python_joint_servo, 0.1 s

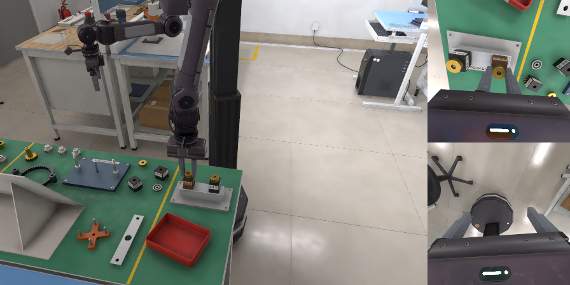R joints -2 1 -18 97 7 -95 11, 427 -120 952, 0 0 -100, 0 -100 0, 110. L joints 5 96 -82 105 -13 -8 161, 137 494 899, 0 0 -100, 93 -37 0, 24. Torso joints 947. Base. Camera 240 1229 1560, -20 -78 -59, -97 24 1
right.servo_j([-0.028, 0.020, -0.313, 1.698, 0.115, -1.666, 0.199])
right.gripper.move(0.110)
left.servo_j([0.084, 1.679, -1.424, 1.829, -0.234, -0.147, 2.818])
left.gripper.move(0.024)
torso.move(0.947)
base.move(0.000, 0.000, 0.000)

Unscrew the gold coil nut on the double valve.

right.servo_j([-0.028, 0.019, -0.313, 1.697, 0.115, -1.666, 0.199])
left.servo_j([0.084, 1.678, -1.420, 1.829, -0.239, -0.147, 2.803])
left.gripper.move(0.000)
